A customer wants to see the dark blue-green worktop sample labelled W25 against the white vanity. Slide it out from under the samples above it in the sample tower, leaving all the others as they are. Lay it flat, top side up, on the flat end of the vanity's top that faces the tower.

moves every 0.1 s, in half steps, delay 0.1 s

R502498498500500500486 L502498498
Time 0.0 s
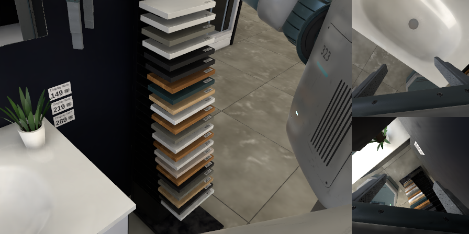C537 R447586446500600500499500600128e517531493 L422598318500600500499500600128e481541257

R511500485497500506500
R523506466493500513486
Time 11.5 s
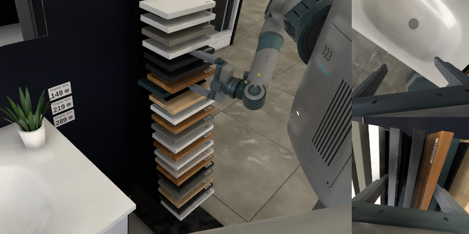C537 R521623487419499559499600501113e603575511 L422598318500600500499500600128e480541257

R526502474
R529502472
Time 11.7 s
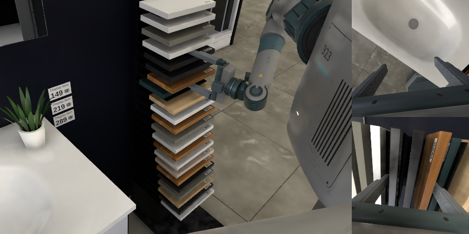C537 R522623485419499559499600501113e604576510 L422598318500600500499500600128e480541257

R529502472
R529502472e521520488
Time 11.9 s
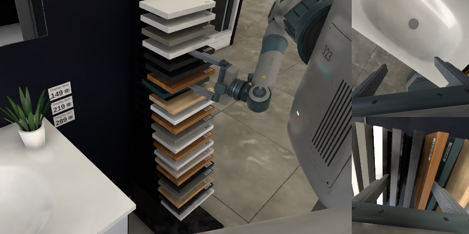C537 R524623483419499559499600500113e606577509 L422598318500600500499500600128e481541257

R528502474
R526500476
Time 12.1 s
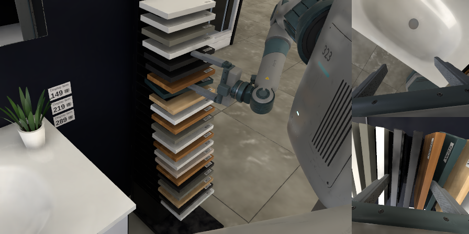C537 R527623481419499559500600500113e608579508 L422598318500600500499500600128e481541257

R520500482
R513500487500500500495
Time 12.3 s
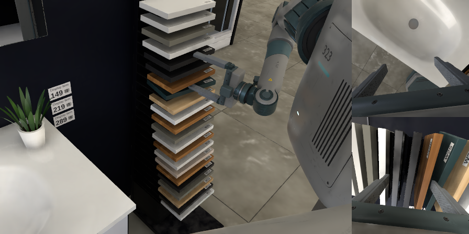C537 R529623480419500559500600500113e610580508 L422598318500600500499500600128e480541257

R509500491
R507498493
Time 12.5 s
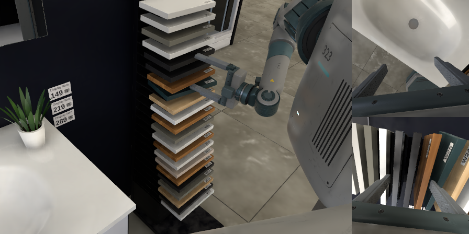C537 R529623479419500559500600500108e611581507 L422598318500600500499500600128e480541257

hold
hold
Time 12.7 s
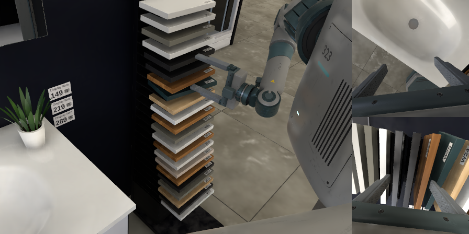C537 R530623478419500559500600500108e611581507 L422598318500600500499500600128e480541257

hold
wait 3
R513496489
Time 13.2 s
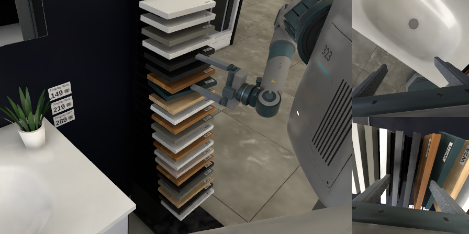C537 R530623478419500559500600500108e612581507 L422598318500600500499500600128e481541257

R522496482
R530496477
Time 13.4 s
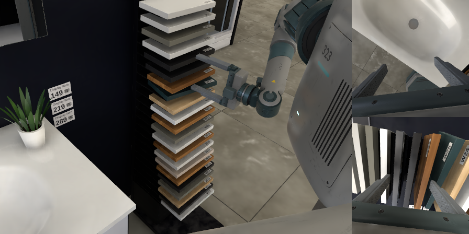C537 R531623478419500559500600500108e612581506 L422598318500600500499500600128e481541257

R530498479500502500492
R526506484500508500500
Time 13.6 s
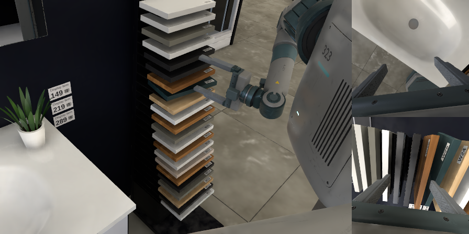C537 R533623476419500559500600500107e614582505 L422598318500600500499500600128e481541257

R521518490500516500460
R517544493500526500500
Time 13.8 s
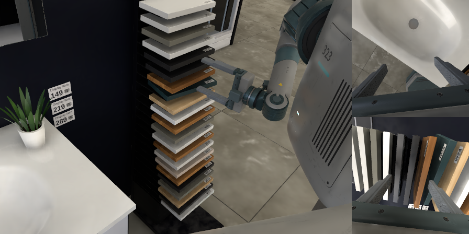C537 R535623475421500561500600500086e617584504 L422598318500600500499500600128e481541257

R512570495500534500462e561624407
R508584497500538500500e569638378
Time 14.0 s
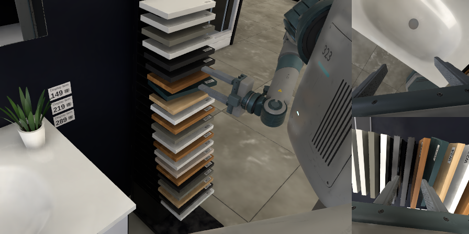C537 R536627474426500567500600500045e621591499 L422598318500600500499500600128e480541257

R506582499500540500496e569634364
R504564502500534500500e551608378
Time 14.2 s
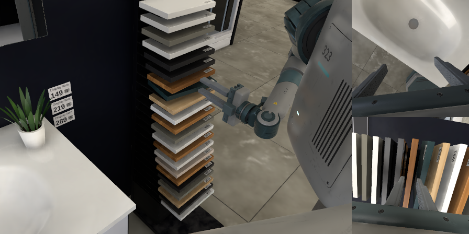C537 R537634474434499575500600501028e627602490 L422598318500600500499500600128e480542257

R502542502498526500500e528576408
R500520502498516500500e513542447
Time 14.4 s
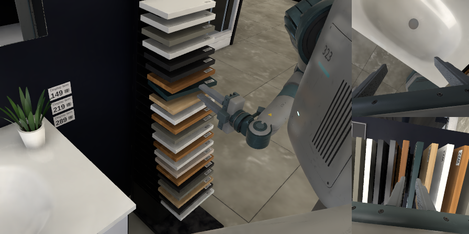C537 R537640475442499582499600501028e632613479 L422598318500600500499500600128e480541257

Re504520474
hold
